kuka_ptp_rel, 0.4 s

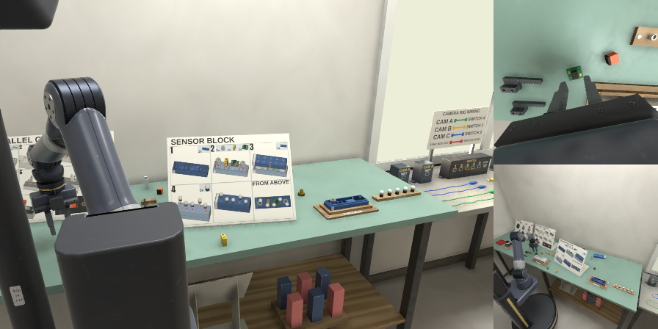R joints -28 34 83 0 64 8, 468 219 62, -1 -1 -100, 35 -94 0, 32. Torso joints 428. Base. Camera -549 -29 586, 89 -28 -35, -31 -95 -1

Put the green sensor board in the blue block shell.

PTP_REL {A1 -0.03, A2 0.63, A3 0.37, A4 0.01, A5 -1.00, A6 0.02}
